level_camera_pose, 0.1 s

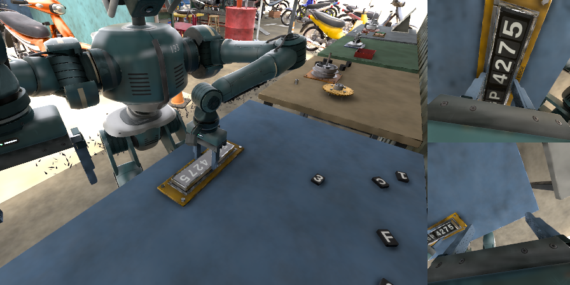R -240 257 217, 1 100 0, -79 1 -61, 110. L -12 440 508, 0 100 2, -80 -1 60, 55. Base. Camera 468, 2 59 81, 100 -3 0
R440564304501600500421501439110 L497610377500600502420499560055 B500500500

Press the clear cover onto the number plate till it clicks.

L497610377500600501420499560046
